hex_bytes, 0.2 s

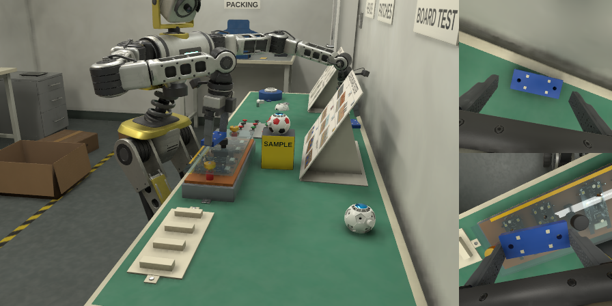R -37 353 1141, -9 99 3, 36 0 93, 95. L 517 427 1746, 30 95 -1, -5 0 -100, 110. Base. Camera 1291, 0 33 94, 100 0 0

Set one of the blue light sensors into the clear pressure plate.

87A7B28F382B80367F31C80080080080080080000D800800800
